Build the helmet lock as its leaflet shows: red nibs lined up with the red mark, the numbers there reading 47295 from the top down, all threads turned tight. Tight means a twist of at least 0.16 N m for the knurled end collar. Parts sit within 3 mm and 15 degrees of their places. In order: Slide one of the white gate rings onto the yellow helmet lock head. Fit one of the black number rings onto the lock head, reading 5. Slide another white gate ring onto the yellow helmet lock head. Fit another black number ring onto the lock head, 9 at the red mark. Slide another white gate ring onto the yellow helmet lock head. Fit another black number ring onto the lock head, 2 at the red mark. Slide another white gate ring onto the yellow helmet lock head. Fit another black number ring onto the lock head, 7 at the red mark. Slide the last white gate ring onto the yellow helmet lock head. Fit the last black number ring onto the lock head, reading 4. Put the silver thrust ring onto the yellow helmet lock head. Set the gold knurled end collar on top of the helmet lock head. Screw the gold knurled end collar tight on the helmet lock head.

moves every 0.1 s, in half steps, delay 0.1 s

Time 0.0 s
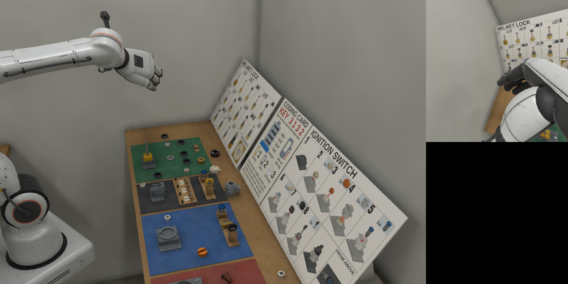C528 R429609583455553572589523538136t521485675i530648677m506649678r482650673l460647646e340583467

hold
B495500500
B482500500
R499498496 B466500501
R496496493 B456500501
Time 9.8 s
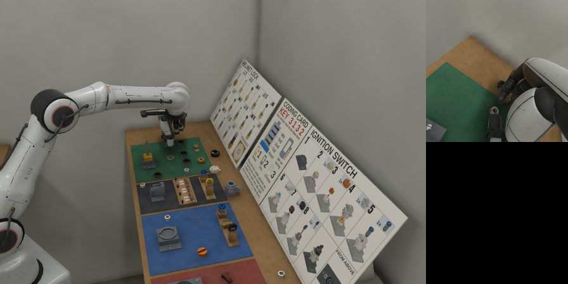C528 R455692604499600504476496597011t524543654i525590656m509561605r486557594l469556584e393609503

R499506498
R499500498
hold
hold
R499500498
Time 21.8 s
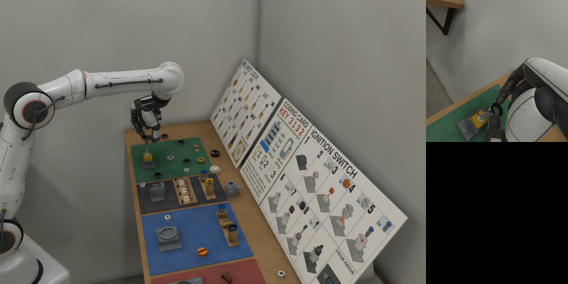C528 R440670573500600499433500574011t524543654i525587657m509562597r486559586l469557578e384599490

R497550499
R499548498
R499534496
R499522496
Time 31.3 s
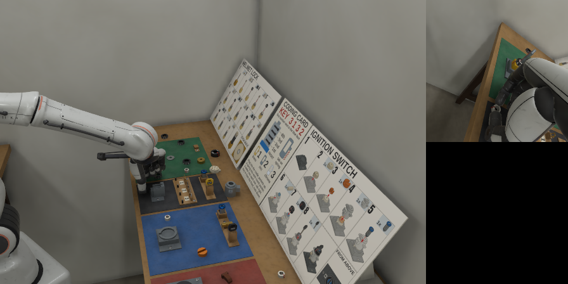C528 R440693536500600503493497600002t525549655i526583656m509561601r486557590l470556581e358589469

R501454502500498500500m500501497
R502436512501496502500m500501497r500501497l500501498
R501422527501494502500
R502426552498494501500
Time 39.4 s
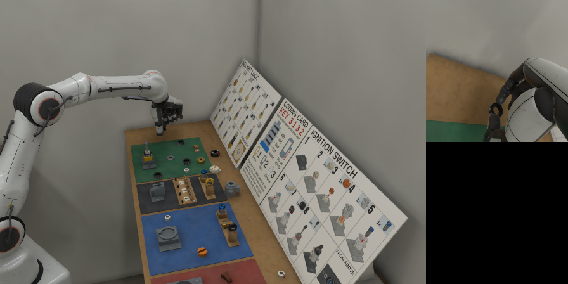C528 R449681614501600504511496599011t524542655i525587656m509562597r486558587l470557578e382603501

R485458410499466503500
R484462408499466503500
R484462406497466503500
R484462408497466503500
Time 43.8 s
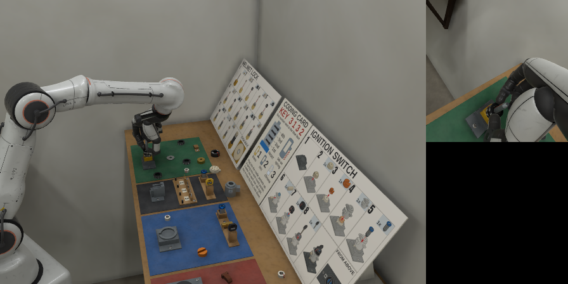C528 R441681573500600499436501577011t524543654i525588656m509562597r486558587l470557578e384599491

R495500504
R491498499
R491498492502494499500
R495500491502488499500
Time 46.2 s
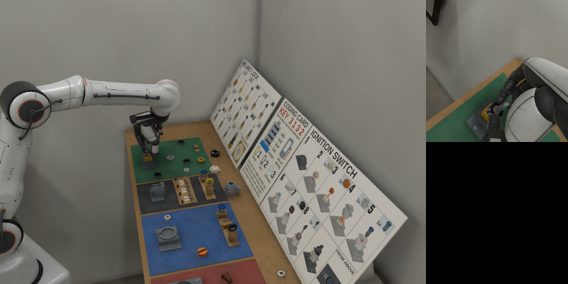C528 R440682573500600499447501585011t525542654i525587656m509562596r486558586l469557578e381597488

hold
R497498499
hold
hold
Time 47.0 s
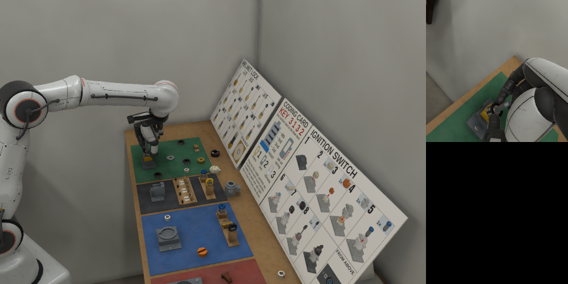C528 R440682573500600499449501586012t525542654i525588657m509562596r486558586l469557578e380597487

R499496498t500498500i500502500
R499494498t500498500i500502500
R499490498t500498500i500502500
R499476498503508501500t500499500i500503500m500500504r500500503l500500502
R499456498504516501500t500501500m500499506r500498504
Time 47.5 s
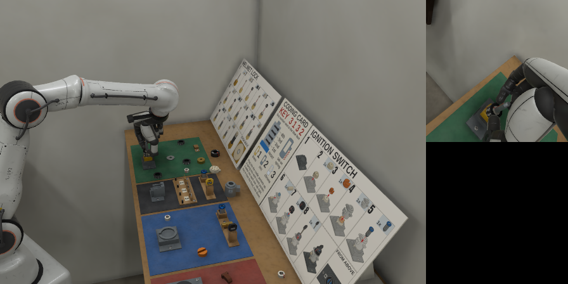C528 R440681573500600499450501586015t525540654i525590657m509562597r486558586l469557578e379596487

R500432494504524501500t500501500m499500506r500498504l500500502
R504416488506532500500m499500504r500500503l500500502
R518426471507534496500m500500503r500500503l500500502
R532440451510534491500m500500502r500500503l501500502
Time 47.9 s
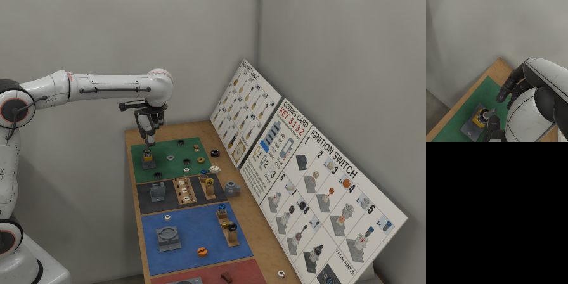C528 R441666571500600503468497595015t525541654i525592657m509562604r486557591l469557581e371592479

R541462438510532486500r500500502
R544472431511532484500l501499501
R545480432511532484500
R546482430511532484500i499500500l500499501
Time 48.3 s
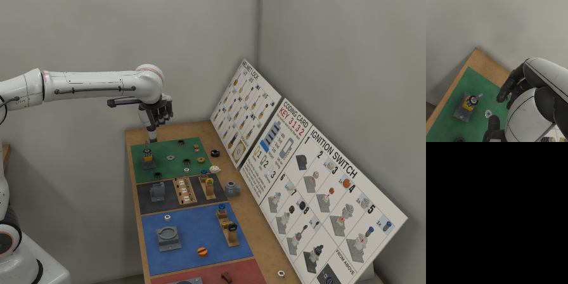C528 R451658558511599510492491599015t525540654i525593657m509562605r486557594l470556583e359589470

R544482431513530483500
R544482431514530485500l501499501
R546482430514532485500
R546484430516532486500
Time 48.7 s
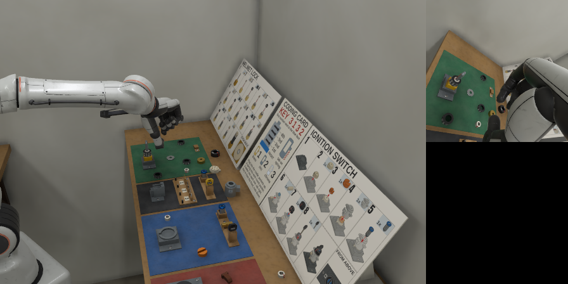C528 R462654543524595517515479597015t525540654i524593657m509562605r486557594l470555584e348589465

R546486430516530486500
R547488432516530486500
R549488431516532491500
R550490427515532493500
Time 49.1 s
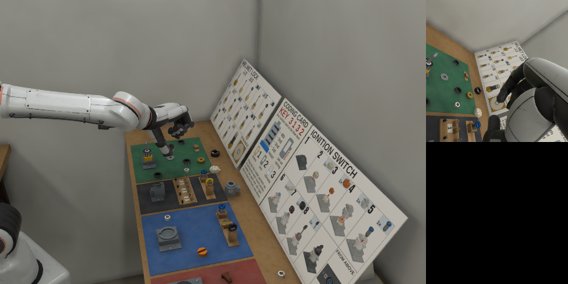C528 R473650528538590523534464587015t525540654i524593657m509562605r486557594l470555584e341590464

R553492424511534496500
R558492420508536499500
R558494420507536502500
R557496418507538502500
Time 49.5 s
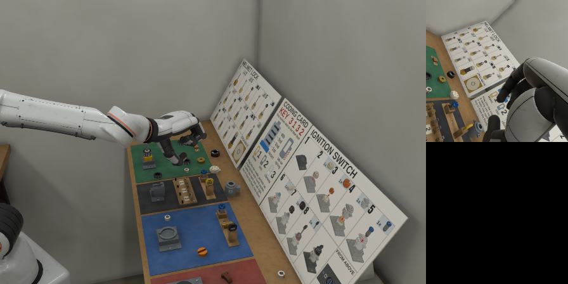C528 R485648511544587521554456572015t525540654i524593657m509562605r486557594l470555585e341590466

R559500417507538502500
R558502420507536502500
R558504420506538500500
R556506422506538500500
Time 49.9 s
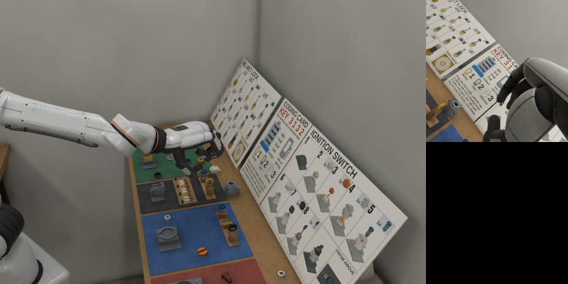C528 R498648493546588515573453550015t525540654i524593657m509562605r486557594l470555585e346589466

R555510423508536504500
R554510427509534510500
R554510427509534514500
R553512430507532515500
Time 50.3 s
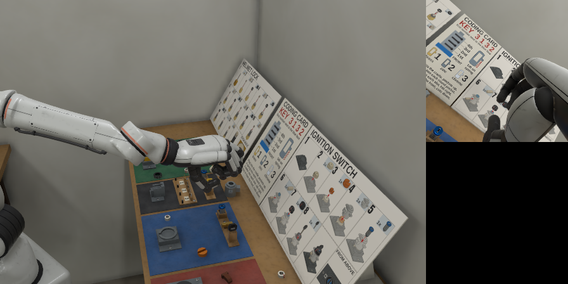C528 R510650475543590510586456525015t525540654i524593657m509562605r486557594l470555585e355589466

R553512430507532515500
R553514430507534515500
R553516430505534515500
R553516430505534515500
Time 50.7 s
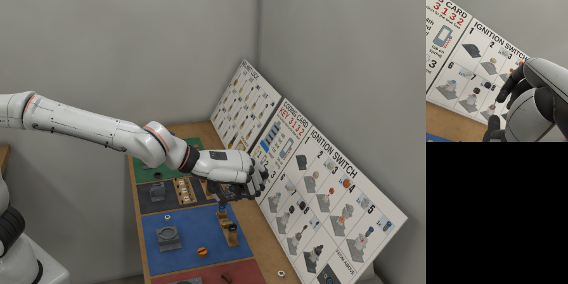C528 R521654460534594507594466501015t525540654i524593657m509562605r486557594l470555585e369591464

R553516430503534516500
R551518431501534515500
R551518432501534515500
R546522436501534515500
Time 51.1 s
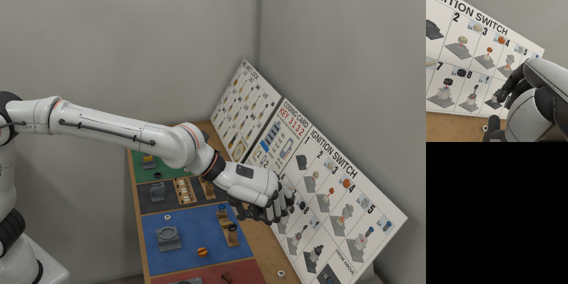C528 R532658444523597504595479475015t525540654i524593657m509562605r486557594l470555585e385596461

R532538456498532513500
R518556477497528511500
R508564493497526509500
R502566499497526509500
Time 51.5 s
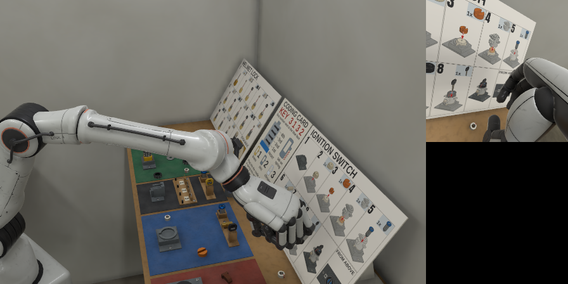C528 R537667435513599502588489454015t525541654i524593657m509562605r486557594l470555585e396601460

R499568504496526512500
R497568505496526512500
R499554504497520509500
R499538503498514507500
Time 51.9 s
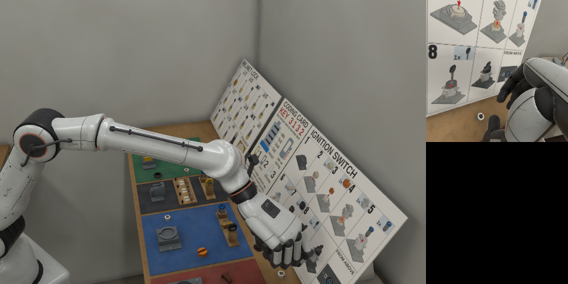C528 R537682435506600499578495438015t525541654i524593657m509562605r486557594l470555585e403606462

R499520503497508505500
hold
hold
hold
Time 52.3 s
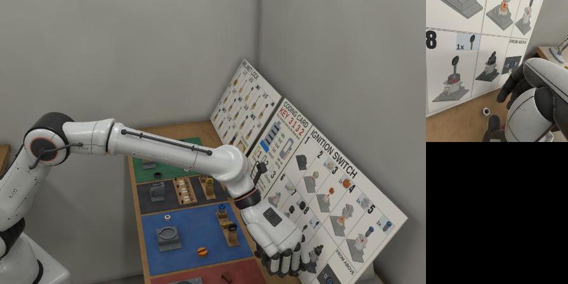C528 R537686435503600498575497434015t525541654i524593657m509562605r486557594l470555585e405607462

hold
hold
R496498501
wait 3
R503516503t499501500i500499499
R508532504t500503499i501496498m500500498r500500498l500501499
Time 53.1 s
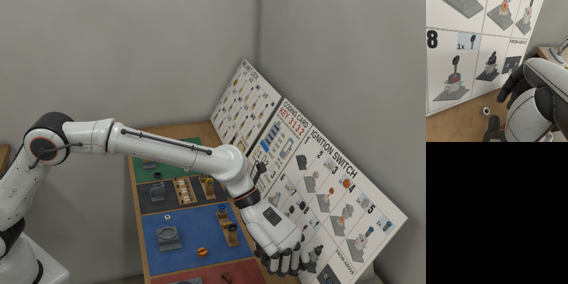C528 R537687435503600498575497434015t524541654i524592657m509562605r486557594l470555585e405607462

R508534504t500501500i500499500m500500501r500501500l500501500
R503522501t500502500i500498500m500500499r500500499l500500499
R498516501t500504499i500496499m500500496r500500496l500500496
R498514501t500501500i500499500m500500501r500500501l500500501
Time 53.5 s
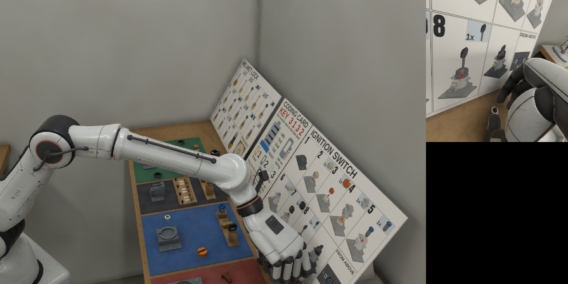C528 R539693436502600498575497434010t524544654i525589656m509562603r486557592l469556582e407609462

R498508501i500499500m500500502r500500502l501500502
Ri500501501m500501503
Rt500499501i500501501
Rt500499501
Rt500502501i500498501
Rt500505500i500496500
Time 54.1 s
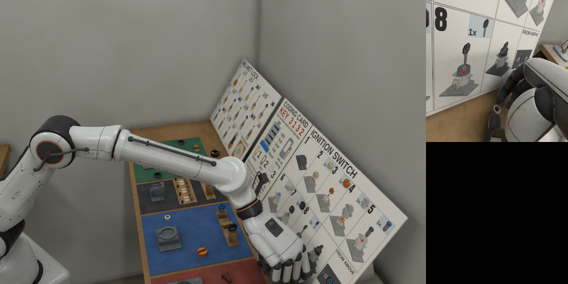C528 R539694436503600498575496434010t524544655i525589656m509562605r486557594l470556584e408609462

Ri500495500
Ri500495500
Rt500502500i500496500
Rt500502500i500496500
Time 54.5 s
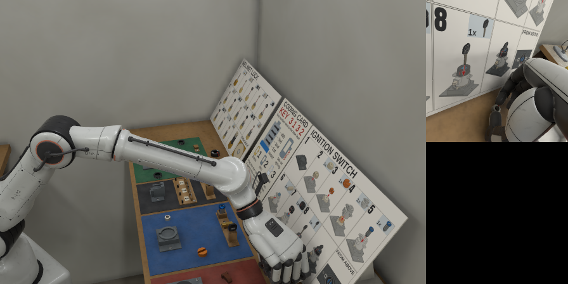C528 R539694436503600498575496434003t524549654i525584656m509562605r486557594l470556584e408609462

Rt500499500i500499500
Rt500499499i500499499m500500497r500501497l500500497
R498498501t500502499i500497499m500499495r500500496l500500496
R498490501i500498500m500500495r500500496
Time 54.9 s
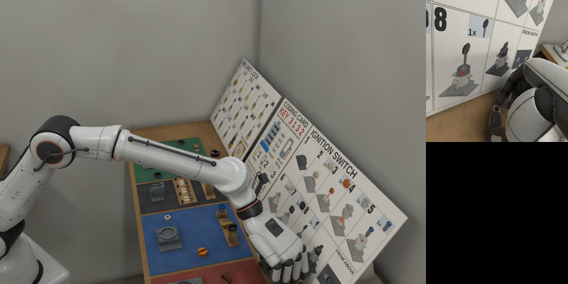C528 R539694436503600498575497434003t524548654i526583656m509562602r486557591l470556582e408609462

R498480501m500500496r500501496l500501497
R498466501500492500500i500498499m500501497
R498456501500484500500r500501498
R497436499499476498500l501500499
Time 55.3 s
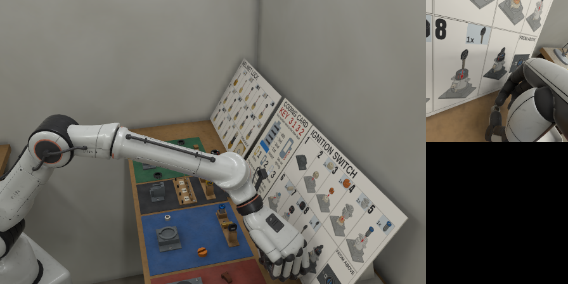C528 R539688436502600498579497439003t524549654i525583656m509563598r486558587l469557579e406608462

R496420501502468499500
R491412511502464499500
R485416526501464497500
R476432542501466491500
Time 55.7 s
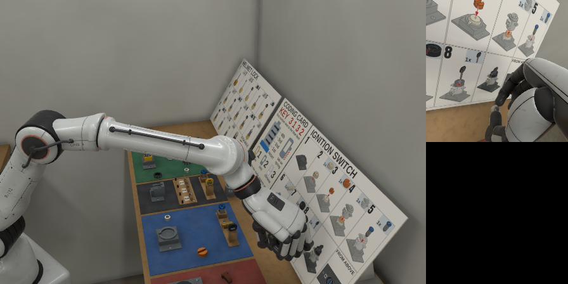C528 R537671439504600498592496461003t524549654i525583656m509563597r486558587l470557578e400604460

R467448553504466486500
R461468561505466484500
R459480568504466482500
R459486573503466482500
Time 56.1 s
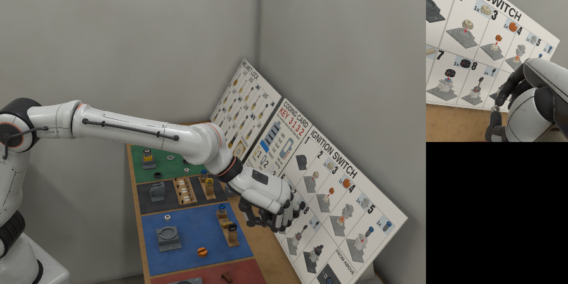C528 R531663452515599502598485486003t524549654i525583656m509563597r486558587l470557578e385596462

R458488571501468483500
R459488568501468483500
R458488571501468483500
R458490571501468483500
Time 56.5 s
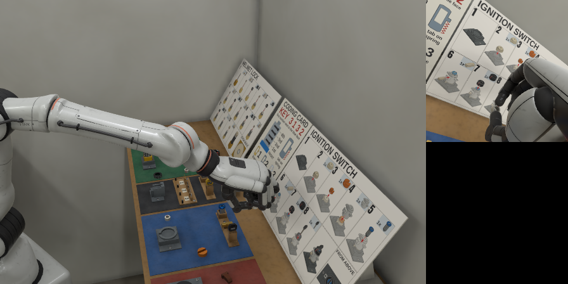C528 R523660467528596505595472511003t524549654i525583656m509563597r486558587l470557578e372592464

R459490568498468482500
R460490570496468482500
R460490570496468482500
R459492573496468482500
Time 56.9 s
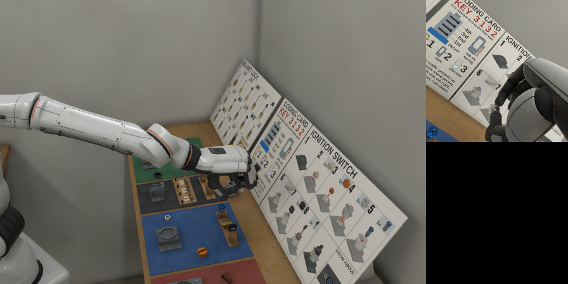C528 R515658483540591509585460534003t524549654i525583656m509563597r486558587l470557578e362590466

R458492571494468483500
R457494575493468485500
R456496578492466490500
R456496582492464496500
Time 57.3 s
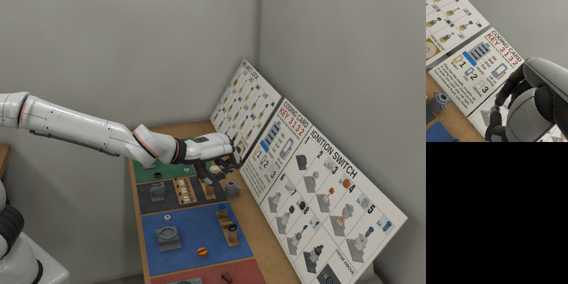C528 R507656499548587513569453555003t524549654i525583656m509563597r486558587l470557578e356589466

R456496582491462499500
R456498582491462499500
R456498582493464498500
R454500583494462500500
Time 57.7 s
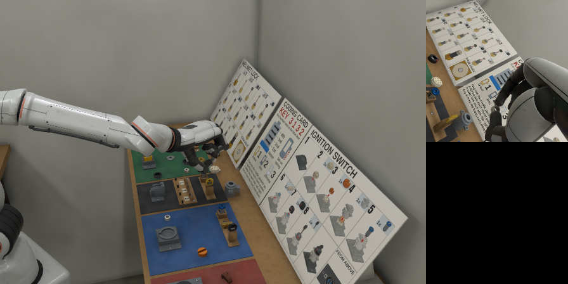C528 R497655517546587519550457575003t524549654i525583656m509563597r486558587l470557578e355589467

R454502583491462499500
R454508583493462498500
R454512583493464498500
R457514580491464499500
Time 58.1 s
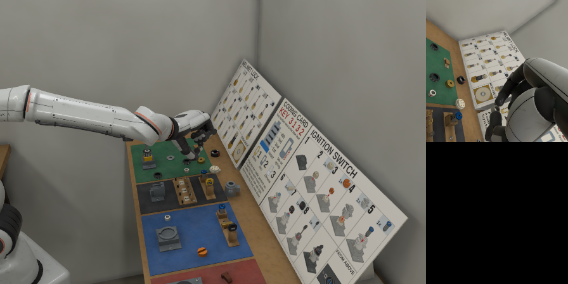C528 R487657536542587525526462589003t524549654i525583656m509563597r486558587l470557578e357589467

R456518578489464499500
R459520573486466502500
R461522572483466506500
R462524571484468508500
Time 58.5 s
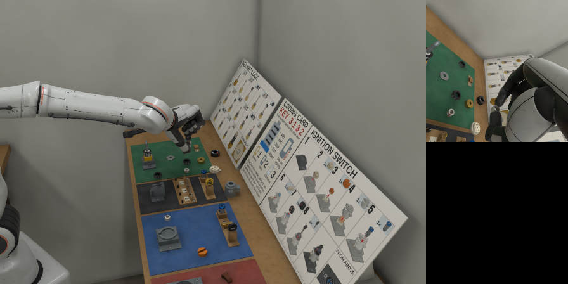C528 R478661552535590524502474596003t524549654i525583656m509563597r486558587l470557578e364590471

R462528569484468509500
R461530568484468509500
R465530566484468509500
R465532566484468509500
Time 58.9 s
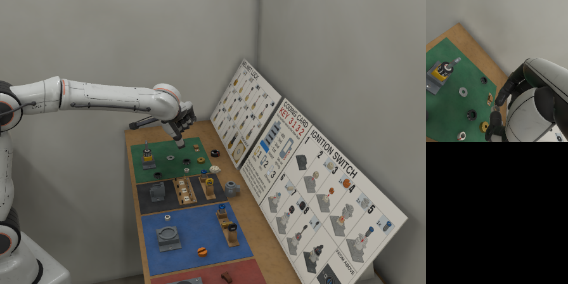C528 R470668567525595519480486597003t524549654i525583656m509563597r486558587l470557578e374593478

R463534567486466509500
R463534567486466509500
R463532567487468511500
R463532565489468510500
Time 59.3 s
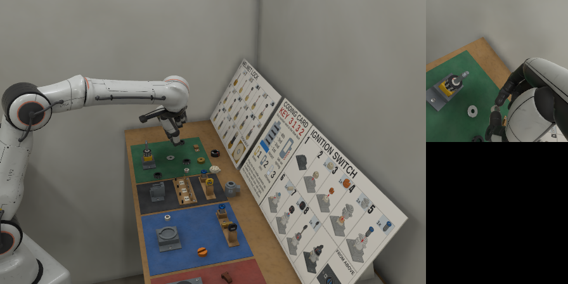C528 R461676582514598512456495590003t524549654i525583656m509563597r486558587l470557578e386600490

R463534565489466512500
R463534567489466512500
R466534564491468511500
R468532557493470511500
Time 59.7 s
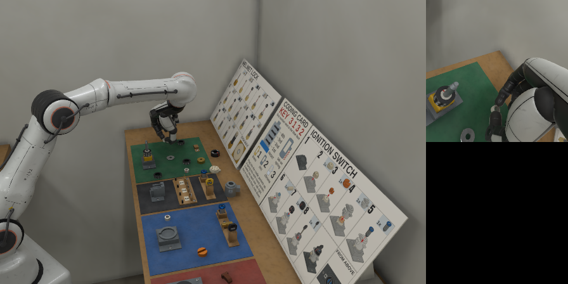C528 R453683597504600506435498576003t524549654i525583656m509563597r486558587l470557578e397612505

R475532544495476510500
R484526528496484508500
R492522513497490505500
R497516503
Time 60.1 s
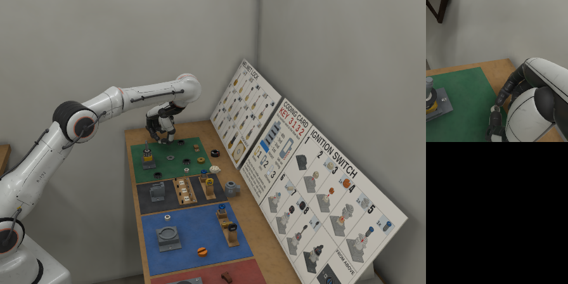C528 R449690603498600502425497566003t524549654i525583656m509563597r486558587l470557578e402623514

R498514501
R499514498
R499514498
hold
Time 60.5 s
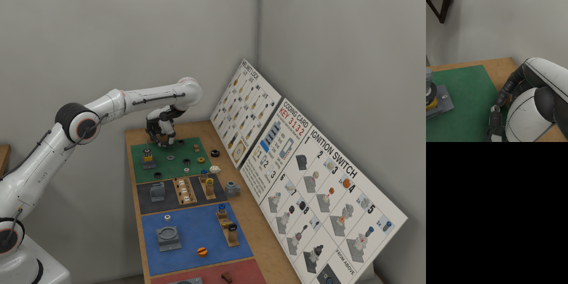C528 R448693604498600502425497566003t524549654i525583656m509563597r486558587l470557578e403623514

R499500498
hold
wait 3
R501498496
hold
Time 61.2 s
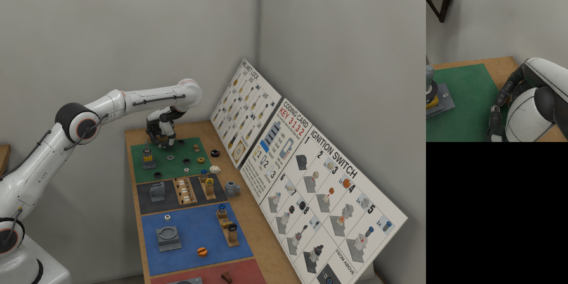C528 R448694604498600502425497566003t524549654i525583656m509563597r486558587l470557578e403623514

hold
hold
Rt500501500i500499500
R499498498500502500500t500499500i500499500
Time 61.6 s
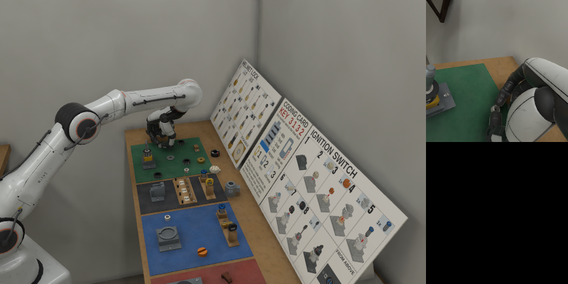C528 R449694603498600502425497566003t524549654i525583657m509563597r486558587l470557578e403623514

R499496498i500501500
R499496498500498500500t500498500i500502500
R499496498t500498500i500503500
R499496498t500497500i499503500
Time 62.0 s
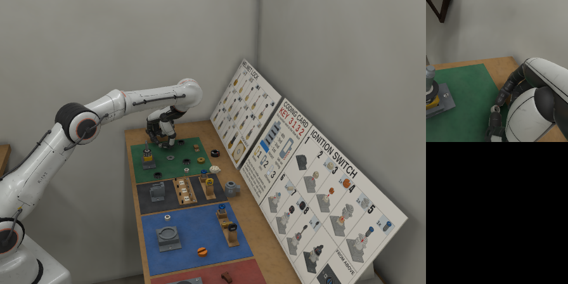C528 R449693603498600502425497566006t524547654i525585657m509563597r486558587l470557578e403623514

R499488498t500495500i499507500m500500503r500500503l500500502
R499480498502502499500l500498504
R499484498500510500500m500500503r500500503
R501492496500518500500m500500503r499500503l500500502
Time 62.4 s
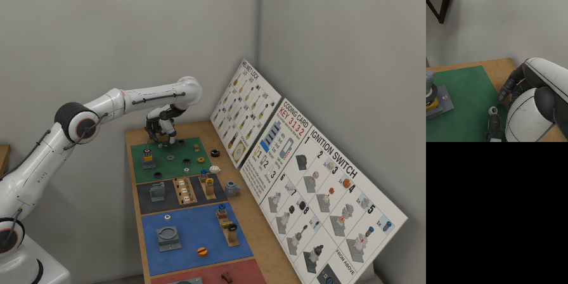C528 R449691603498600502427497568014t524542654i525592657m509563600r486558590l470555582e402622513

R501494496500526500500m500500503r499500503l501500502
R501494496502532499500m500500503l501500502
R501494496502536499500r500499502
R501494496502536499500m500500502l500500501
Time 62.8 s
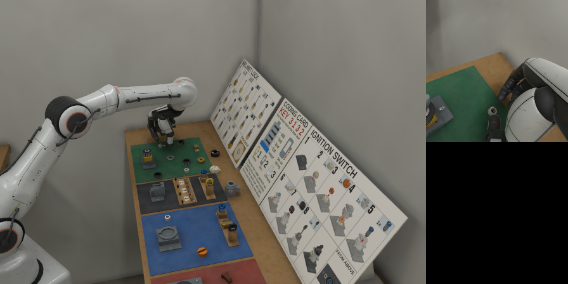C528 R449690603498600502444497583014t524541654i524592657m509562604r486558593l470555584e397614508

R501494496502536499500
R502494493501538497500
R502494493501536497500
R501494496501536497500
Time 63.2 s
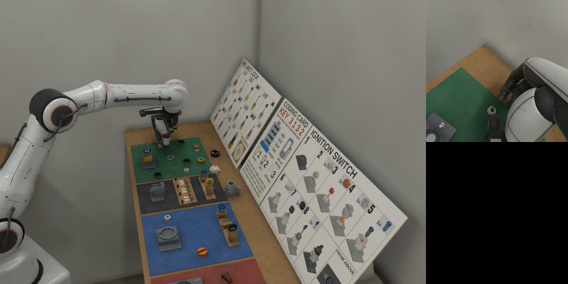C528 R450689602498600503469497595014t524542654i525592657m509562605r486557594l469555585e391607502

R501496496501536497500
R499494496501536497500
R499494496502536499500
R501494496499534498500
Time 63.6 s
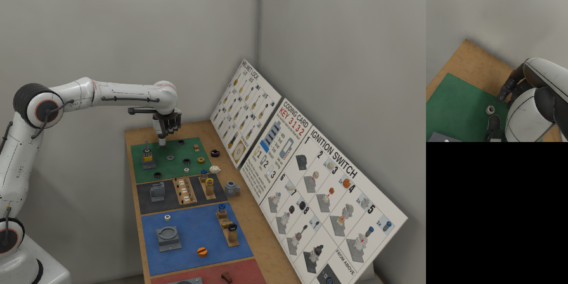C528 R450689602499600504497496600014t524542654i525592657m509562605r486557594l469555585e384601497

R501494496499536498500
R499494496501536497500
R498494494501532497500
R499496496499530498500
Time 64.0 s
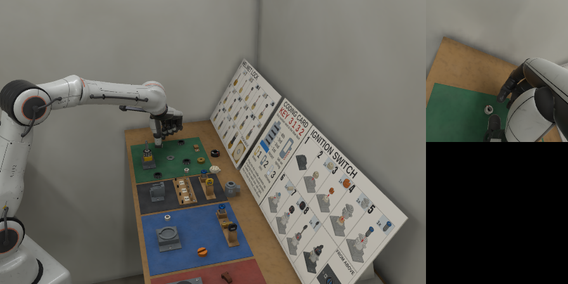C528 R450688601500600504524496597014t524542654i525592657m509562605r486557594l469555585e378598493

R499496498499522498500
R499496498499514498500
R499496496499508498500
hold
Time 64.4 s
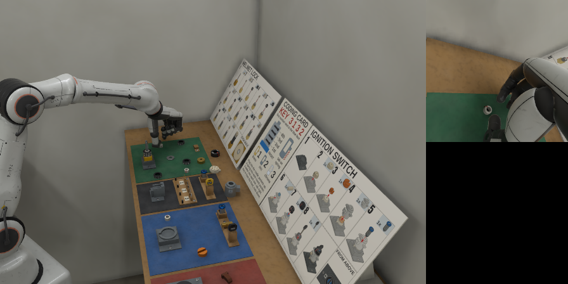C528 R450687601501600503536496593014t524542654i525592657m509562605r486557594l469555585e375596492

hold
hold
R495510504t500501500i500498499
R490520508t501503499i501496498m500500498r500500498l501501498
R491522505t500501500i500499500m499500500r501500500l501500500
